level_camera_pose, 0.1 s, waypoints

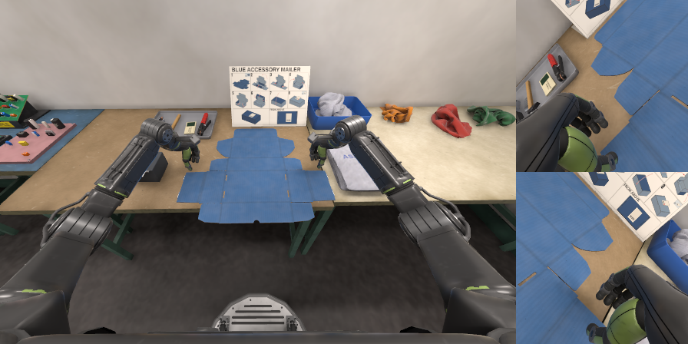R 236 504 509, 3 99 -12, -18 12 98, 35, tips 15 22 124, 21 72 125, 4 72 125, -12 73 122, -28 75 109. L -263 511 504, -2 99 -13, -16 -13 -98, 36, tips 15 -21 124, 21 -72 125, 4 -72 125, -12 -73 122, -27 -75 109. Base. Head 0 48. Camera 582, 0 74 67, 100 0 0
R559626377503599488482512598035t500500500i500500500m500500500r500500500l500500500 L434628376498599487484487402036t500500500i500500500m500500500r500500500l500500500 B500500500 E500500

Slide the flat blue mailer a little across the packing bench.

R560635380503599488482512598036 L435636379498599487484487402036i500499500r500501500 B500499500 E499500
